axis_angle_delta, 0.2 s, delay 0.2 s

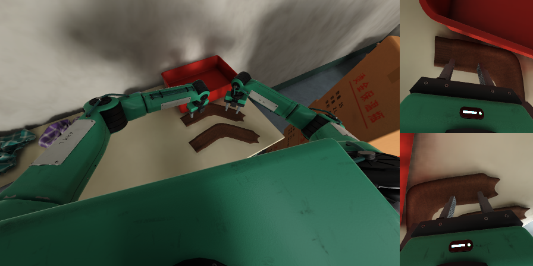R 581 -335 42, 0 0 -100, -57 -82 0, 54. L 611 -120 43, 18 7 -98, 36 -93 0, 55. Base. Head -14 60. Camera 120 -19 684, 48 -12 -87, -25 -97 0

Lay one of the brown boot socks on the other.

right position: -0.8 -1.2 -1.0
left position: -0.6 1.5 -0.9
base: 0.0 0.0 0.0
